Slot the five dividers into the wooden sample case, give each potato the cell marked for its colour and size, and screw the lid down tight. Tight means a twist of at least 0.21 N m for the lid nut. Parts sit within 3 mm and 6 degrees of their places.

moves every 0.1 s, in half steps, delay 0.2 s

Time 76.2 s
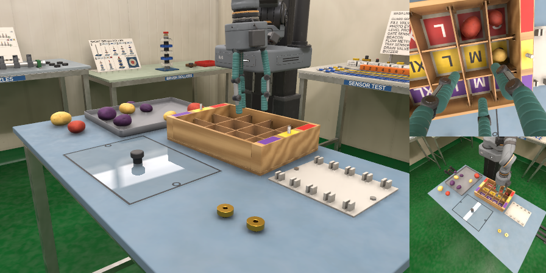C518 R523549471506600495597493477066e536447523

R394494535502508502500e444504512
R396498535502508502500
R398500535502506502500
R396502533502506502500
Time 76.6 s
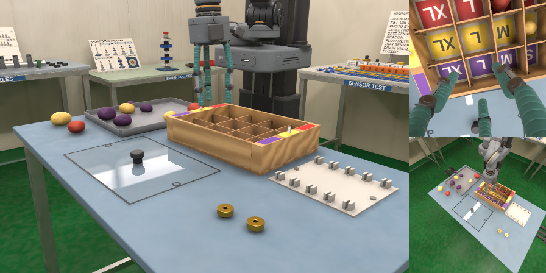C518 R501547478505600496596494471066e524446527

R394504533502508502500
R396504533502508502500
R396506533502508502500
R396508533500508502500
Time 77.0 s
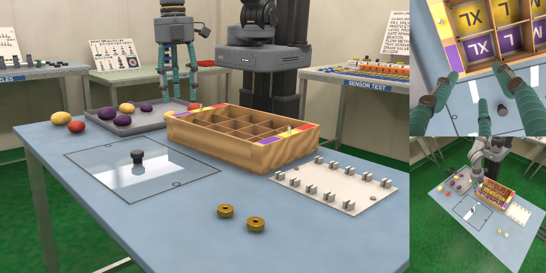C518 R478547486504600497594495466066e510448529

R396510535500508502500
R396510535500508502500
R396512533502508502500
R396514533502506502500e430540513
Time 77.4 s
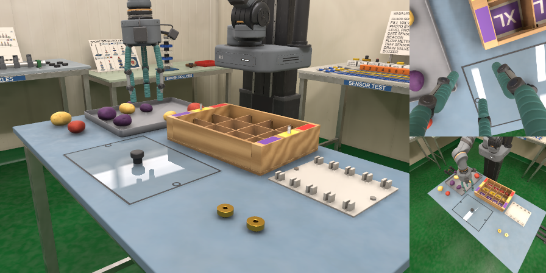C518 R456549494503600498592496461066e494452532

R396514533500506504500
R396514535500508504500
R396516533500508502500
R396520533500508502500
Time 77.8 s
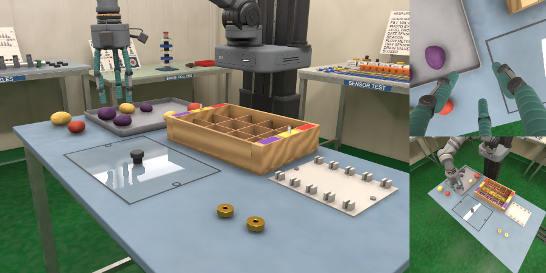C518 R434551502502600499590498456066e478460535

R398522531500508504500
R406520530500506504500
R429518522500504502500
R450518515498504502500
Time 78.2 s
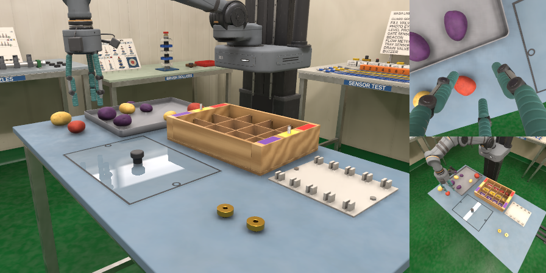C518 R412555509501600500587499450066e461471539

R475510505
R492502499
hold
hold
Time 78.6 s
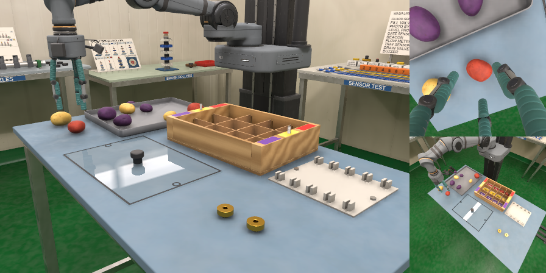C518 R400559513500600500585500448066e451480543

hold
hold
R500522500
R500544500
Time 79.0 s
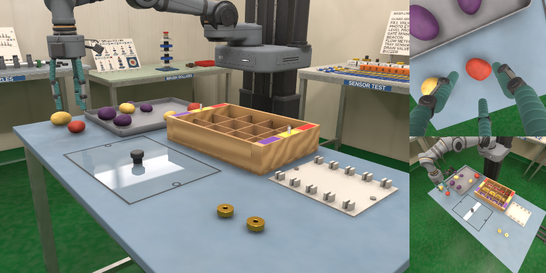C518 R400559513500600499585500448066e451480543

R500552500
R500548500
R500542500
R498534500
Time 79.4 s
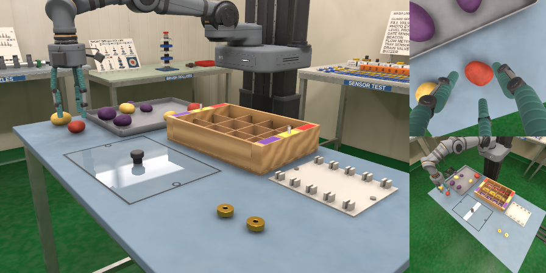C518 R400566513500600500585500448066e451483543

R498518500
hold
hold
R500500500500500500460
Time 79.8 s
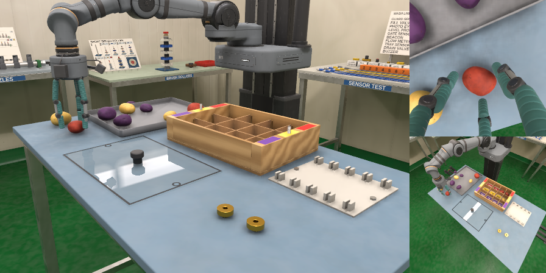C518 R400573513500600500585500448066e451487542

R500502500500500500460
R500502500500500500460
R500500498500500500460
R500500498500500500460
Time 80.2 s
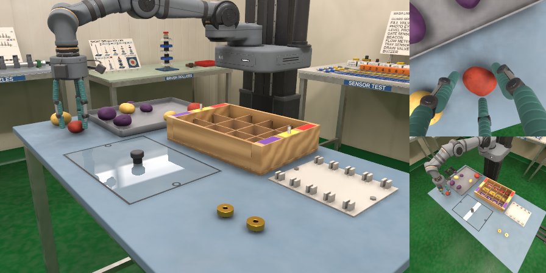C518 R400574513500600499585500448060e451487542

R498500500500500500490
R500500502500500500490
R500500502500500500490
R500500500
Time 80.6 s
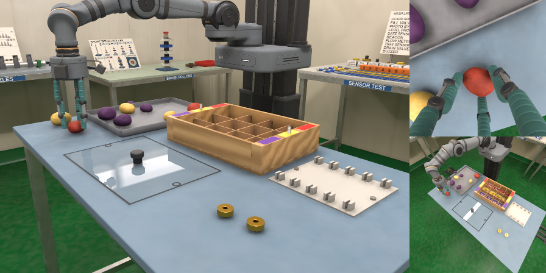C518 R400574513500600499585500448051e450487542

hold
hold
hold
R510476499e515484496
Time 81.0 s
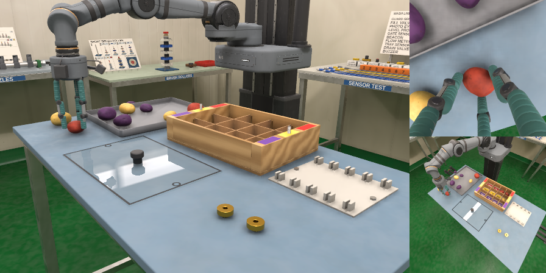C518 R400574513500600500585500448051e450487542

R524454499500498500500e529456493
R555442494502496500500
R583446493502496500500
R598454491502494500500
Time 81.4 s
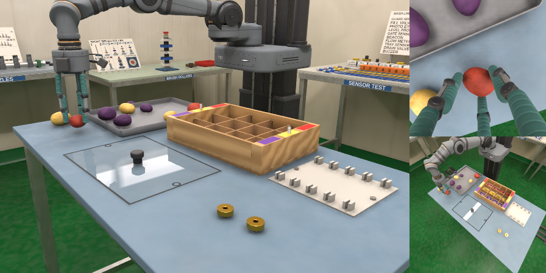C518 R404567513500600499586500449051e453483542

R604462491502494498500
R604468491504494498500
R604474491502494498500
R606476491502494498500
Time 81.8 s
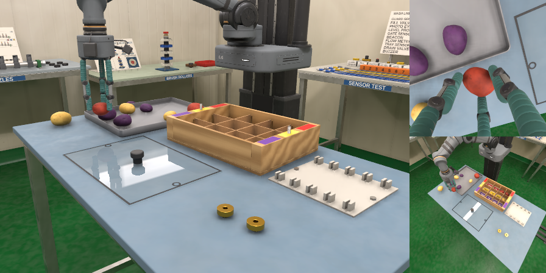C518 R424558510499600499588500452051e471465539

R608478492502494498500
R606480491502494498500
R606484489502494498500
R608486490502494498500
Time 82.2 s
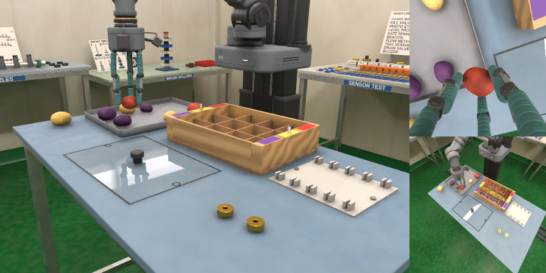C518 R446553508499600499590501456051e489454538

R608488490502494498500e582474503
R606488489502494498500e578480502
R606490491502494498500
R606494491500494498500
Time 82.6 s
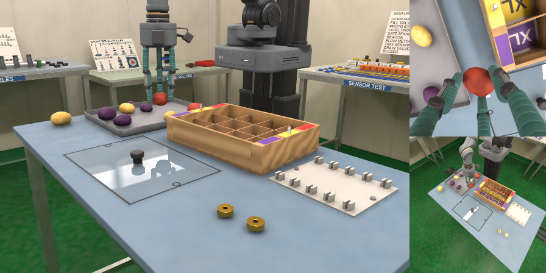C518 R469550505499600499592501460051e507446538

R606496489500494498500
R608498490502494498500
R606500489502494498500
R606506489500494498500
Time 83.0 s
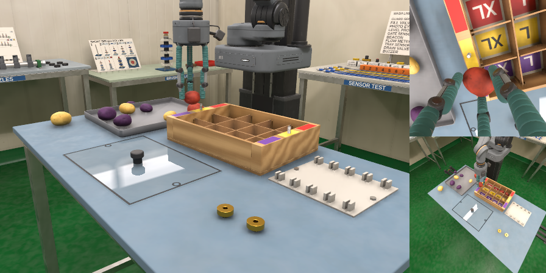C518 R492549503499600499593500465051e523441540

R606510489500494500500
R604516491500494500500
R600524491500494498500
R583542491500494498500
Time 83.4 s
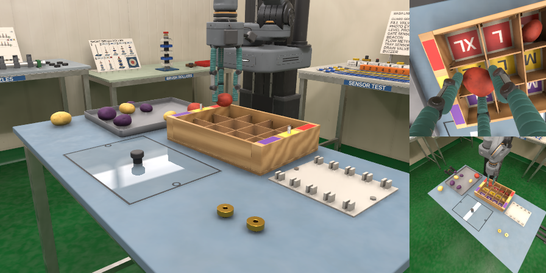C518 R515550500499600500595501469051e537439540

R563552493
R536550498
R514540500498500500514
R502522500498500500507
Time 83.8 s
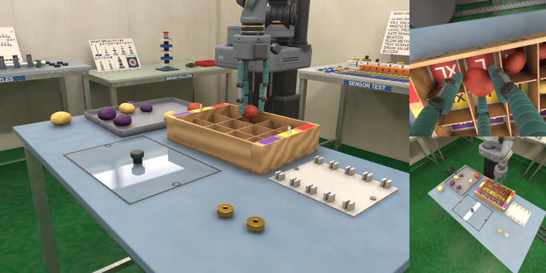C518 R531560499500600500596501472051e547442537

R498506500
R498502500
hold
hold
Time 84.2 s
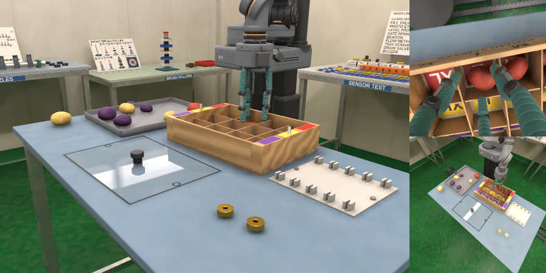C518 R532564499499600500596500472058e547445535

hold
hold
R498476502
R495450508500500500518
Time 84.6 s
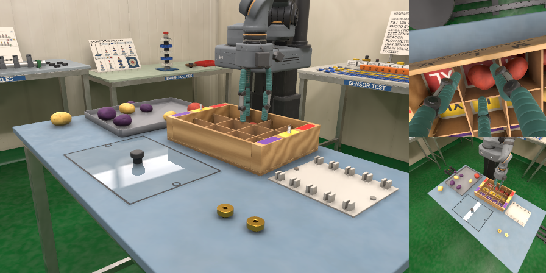C518 R532564499500600500596500472058e547445535

R486428521
R476422538
R462434554500502498500
R450454571502504498500
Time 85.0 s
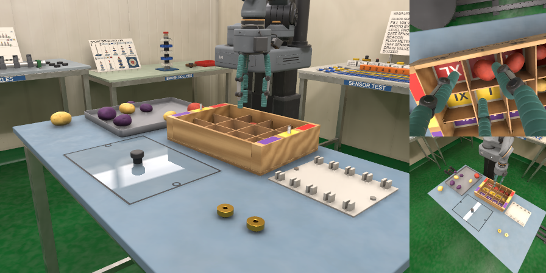C518 R530552502499600499596500472068e548439540

R445474581502504500500
R441488582502504500500
R441500584
R440508586504504500500
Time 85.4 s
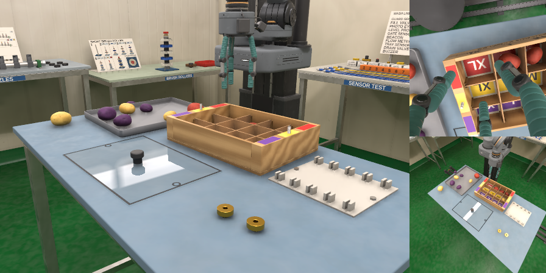C518 R520543517500600498595500470076e546431553

R440516586
R441522584502504500500
R441526582502504500500
R443530580502504502500
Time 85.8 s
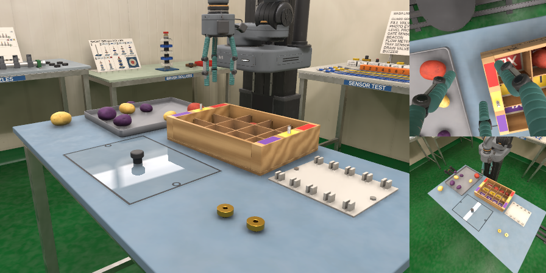C518 R507545535500600499595499468076e541429560

R445534579502504502500e448512514
R450536573e446522516
R462532556504502500500e458522514
R476526536
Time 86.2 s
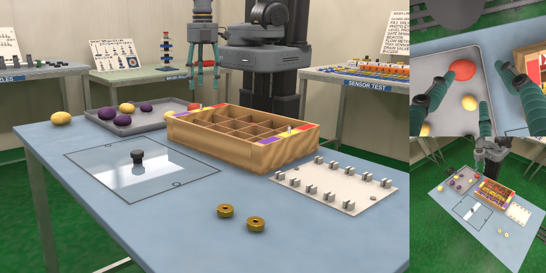C518 R496552552500600498594499465076e530430564

R488516515
hold
R500500502
hold
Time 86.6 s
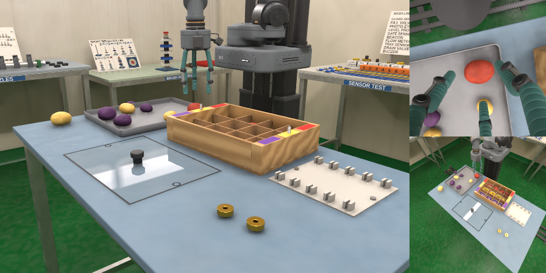C518 R491557558500600500593499464076e523433566

R500504500
R500524498
R500544496
R498550496
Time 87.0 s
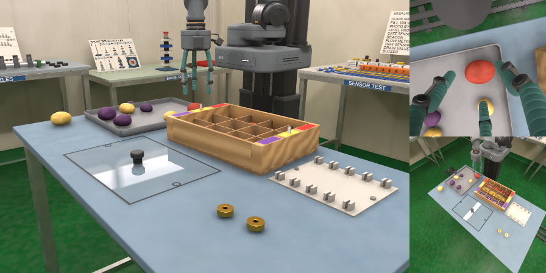C518 R491557558500600500593500464076e523433566

R500548498
R500542498
R500536500
R498520500
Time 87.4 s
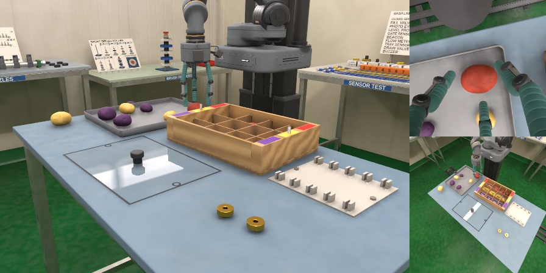C518 R491568558500600500593500464076e515439563

hold
hold
R502500500500502500460
R500502500500502500460
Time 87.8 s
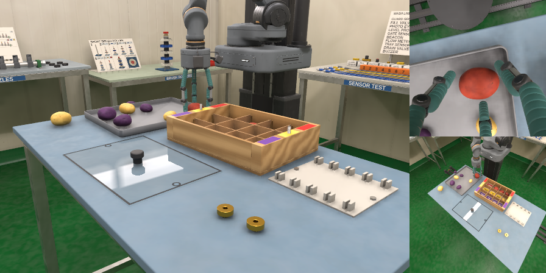C518 R491572557500600500593500464076e511442563

R500502500500500500460
R500500500500498500460
R500500500500500500490
R500500500500500500490
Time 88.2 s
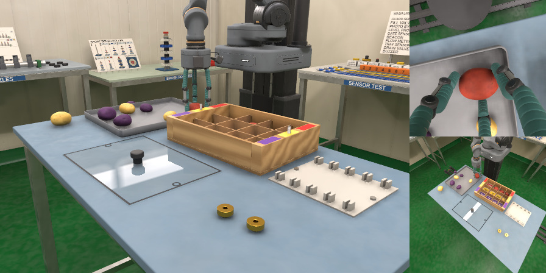C518 R491572557500600500593500464062e511442563

R500500500500500500490
hold
hold
hold
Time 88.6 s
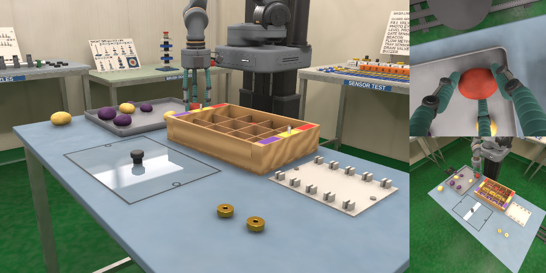C518 R491572557500600500593500464060e511442563

R502478496
R507454489
R522440468
R536438448
